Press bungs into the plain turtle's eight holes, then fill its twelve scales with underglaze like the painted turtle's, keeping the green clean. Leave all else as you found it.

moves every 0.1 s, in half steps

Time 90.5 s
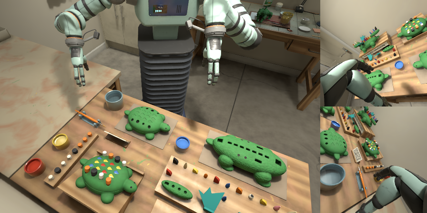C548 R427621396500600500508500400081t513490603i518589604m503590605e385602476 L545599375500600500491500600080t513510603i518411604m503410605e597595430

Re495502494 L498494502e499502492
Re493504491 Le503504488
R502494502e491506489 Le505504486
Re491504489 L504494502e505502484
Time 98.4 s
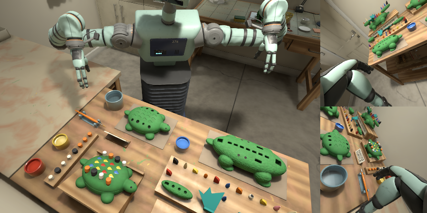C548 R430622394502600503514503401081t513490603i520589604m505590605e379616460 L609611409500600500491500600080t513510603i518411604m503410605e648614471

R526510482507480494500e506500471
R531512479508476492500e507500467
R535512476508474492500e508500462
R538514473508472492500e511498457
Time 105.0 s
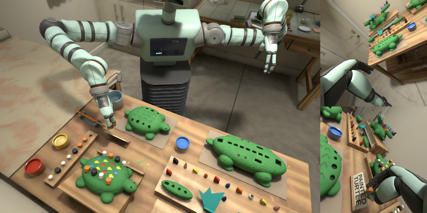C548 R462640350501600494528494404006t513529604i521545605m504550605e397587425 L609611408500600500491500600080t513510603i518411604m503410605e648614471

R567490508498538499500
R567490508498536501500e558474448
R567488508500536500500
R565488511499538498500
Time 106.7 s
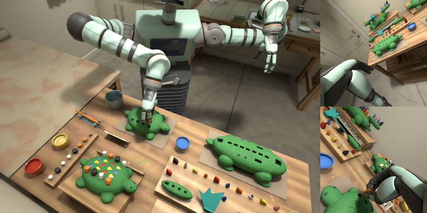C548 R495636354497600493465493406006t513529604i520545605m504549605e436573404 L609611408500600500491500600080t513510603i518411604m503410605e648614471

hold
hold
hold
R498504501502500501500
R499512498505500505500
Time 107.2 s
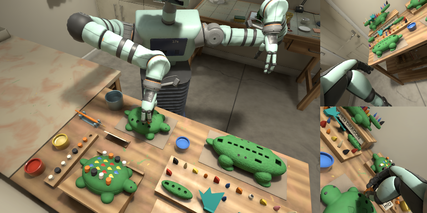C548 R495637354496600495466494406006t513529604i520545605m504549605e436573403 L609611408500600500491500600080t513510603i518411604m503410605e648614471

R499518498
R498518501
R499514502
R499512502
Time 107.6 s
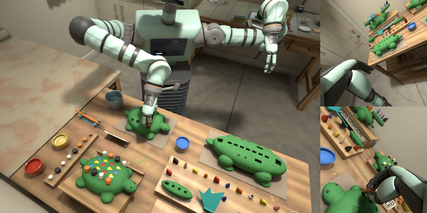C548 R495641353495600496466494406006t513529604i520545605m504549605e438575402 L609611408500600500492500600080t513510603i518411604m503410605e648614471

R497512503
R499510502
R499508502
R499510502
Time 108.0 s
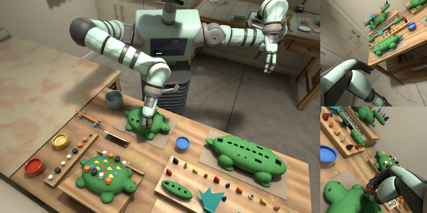C548 R495643353495600495466494406006t513529604i520545605m504549605e438577401 L609611409500600500491500600080t513510603i518411604m503410605e648614471

hold
R496508501
hold
hold
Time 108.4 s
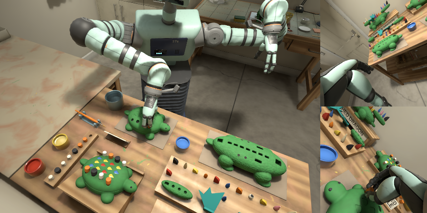C548 R495643353495600495466494406006t513529604i520545605m504549604e438577401 L609611409500600500492500600080t513510603i518411604m503410605e648614471

R497512503t501515495i498493497m500492497
R497516503t502522491i497490496m500489495
R497522503
R497528503t503522491m500488495
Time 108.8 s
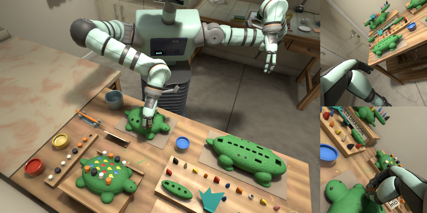C548 R495645354495600495466494406004t513530603i520544605m504550605e438577401 L609611409500600500491500600080t513510603i518411604m503410605e648614471

R496526501t503522491m500488495
hold
hold
R496510501t502515494i498493497m500490496
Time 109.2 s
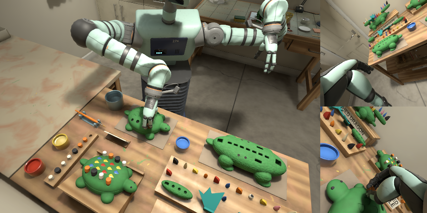C548 R495645354495600495466494406004t513531603i520545605m504551605e438578400 L609611409500600500492500600080t513510603i518411604m503410605e648614471

R496500501t501505498i499497499m500496499
R496496501t500499500i500501500m500501500
Rt500499500
R497496503i500502500m500503500
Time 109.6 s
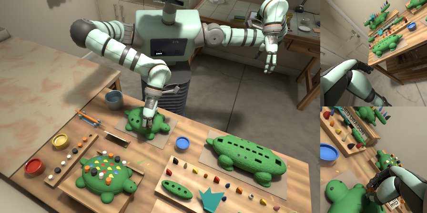C548 R495645353495600496466494406008t512528603i520546605m504552605e438577401 L609611408500600500492500600080t513510603i518411604m503410605e648614471

R497492503t500499500i500503500m500503500
R497482503t500495500i500508500m500506500
R494474502t500492501i500511500m500504500
R485474500500494500500i500510500m501502500
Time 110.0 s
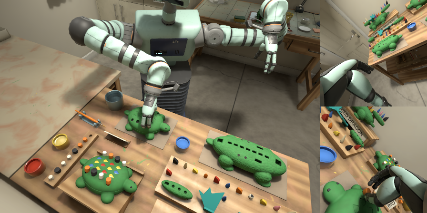C548 R495641353495600496466494406021t512523604i520555605m504557605e437576402 L609611408500600500492500600080t513510603i518411604m503410605e648614471

R474478497500488500500t500497501i500505500
R455490494499482498500i500501500
R435500491499474498500i500499500
R422504489499468498500
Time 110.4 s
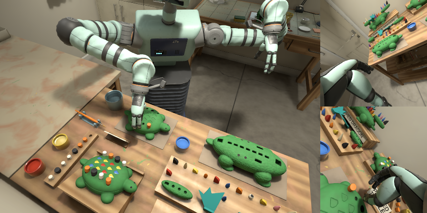C548 R484640351497600495482494402024t512521605i520558605m505557605e424578406 L609611408500600500492500600080t513510603i518411604m503410605e648614471

R418504488499464498500
R417502486499464498500
R417502486500464500500
R415502486500464500500e440518552
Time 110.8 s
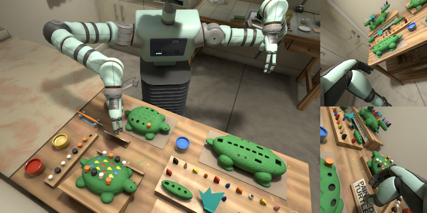C548 R465641348499600494510494401023t512521605i520557605m505557605e405586416 L609611408500600500492500600080t513510603i518411604m503410605e648614471

R415502486499464498500
R417504486499464498500
R417506486499462498500
R420510487500462500500
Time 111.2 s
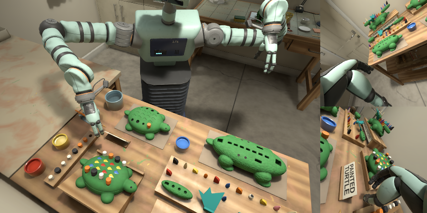C548 R447643344503600494537494407023t512521605i520557605m505557605e395589427 L609611408500600500492500600080t513510603i518411604m503410605e648614471

R422510487498466501500
R433510490498472501500
R448510492498476501500
R470514496500484500500
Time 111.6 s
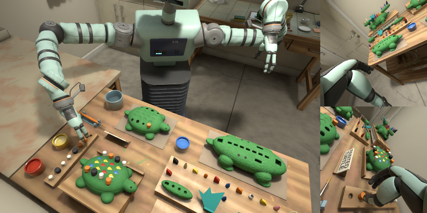C548 R433646342504600494555493417023t512521605i520557605m505557605e392593431 L609611408500600500492500600080t513510603i518411604m503410605e648614471

R487514499
R496508501498498501500
hold
hold
hold
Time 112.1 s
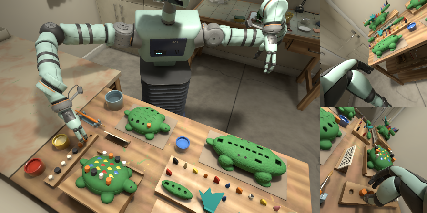C548 R432648341504600494556492418023t512521605i520557605m505557605e391594431 L609611408500600500492500600080t513510603i518411604m503410605e648614471

hold
hold
R503496503
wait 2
R501498502
hold
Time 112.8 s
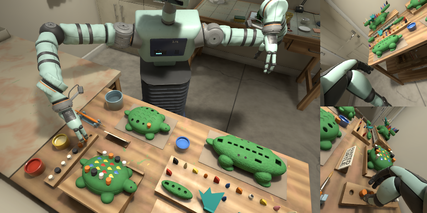C548 R433648342504600494556492418023t512521605i520557605m505557605e391594431 L609611408500600500492500600080t513510603i518411604m503410605e648614471

R501500502t500503500i500498500m500497500
R501508502t500506500i500496500m500495500
R501516504i500496500m500495500
R501522504t500505500i500496500m500495500
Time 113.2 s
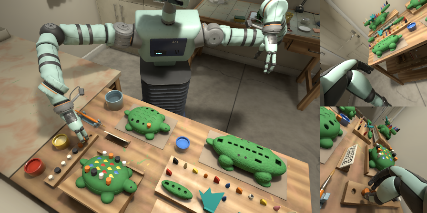C548 R433651342504600494556492418014t512526605i520554605m505552605e391594430 L609611408500600500492500600080t513510603i518411604m503410605e648614471

R501522502t500505500i500495500m500495500
R501512502t500505500m500495500
Rt500501500i500495500m500500499
Rt501505498i499499499m500498499
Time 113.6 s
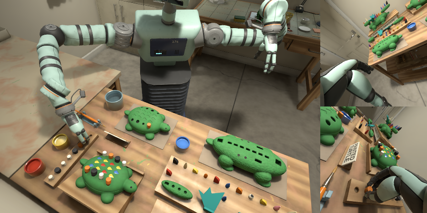C548 R433653342504600494556492418010t512528605i521550606m505550605e391595430 L609611408500600500492500600080t513510603i518411604m503410605e648614471

R501496502t501511496i499497499m500496498
R501488502t502513495i499496498m500494498
R501474502t501509497i499496498m500495498
R503456503i499495498
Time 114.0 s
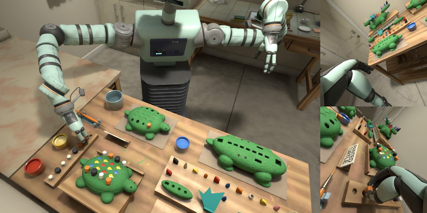C548 R433650342504600494556492418008t513530604i520551605m506549605e391595430 L609611408500600500492500600080t513510603i518411604m503410605e648614471

R510444507500504500500
R527454513500510500500t501509497e505478503
R541472522502516499500
R561480531502524499500t501510497
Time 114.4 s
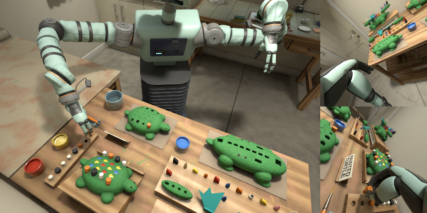C548 R440642345504600494548493413008t513530604i520551605m506549605e392591432 L609611408500600500491500600080t513510603i518411604m503410605e648614471

R577484537500530500500t501511496i499494498m499494497
R584484539500534500500t501512496
R586482540500534500500
R587482542500534500500
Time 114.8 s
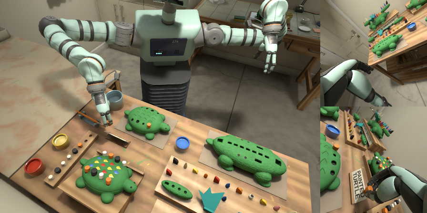C548 R459639354501600493525493403007t513530604i521551605m505549605e395587428 L609611408500600500491500600080t513510603i518411604m503410605e648614471

R584484541501534498500
R577486537501532498500e551474451
R565488532502528499500e554472454
R544490523500518500500e543480467
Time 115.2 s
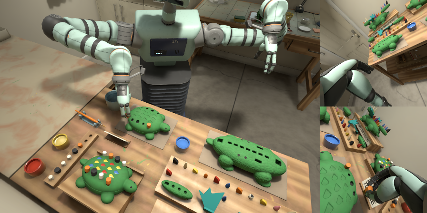C548 R475636361500600493503493400007t513530604i521551605m505549605e405582419 L609611408500600500491500600080t513510603i518411604m503410605e648614471

R525492516499510498500e528486482
R511496509501506498500
hold
R498498501500500500500
hold
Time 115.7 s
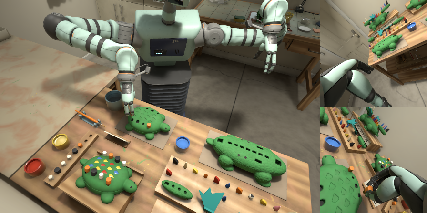C548 R477636362500600493499493400007t513530604i521551605m505549605e408579416 L609611408500600500492500600080t513510603i518411604m503410605e648614471

hold
hold
hold
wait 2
R495504504499500496500
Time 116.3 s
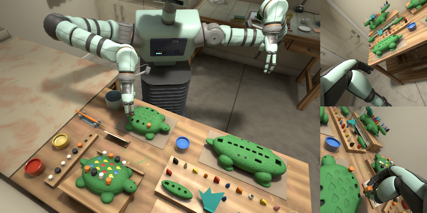C548 R477636362500600493500493400007t513530604i521551605m505549605e408579416 L609611408500600500491500600080t513510603i518411604m503410605e648614471

R493512504498500492500
R493518504
R497520503
R500516500
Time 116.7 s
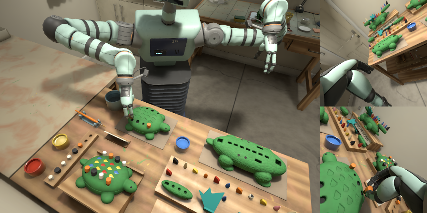C548 R476640362503600493499493400007t513530604i521551605m505549605e407582417 L609611408500600500492500600080t513510603i518411604m503410605e648614471

R501512502t500512496i498493498
R499510502
R499510502
R499510502
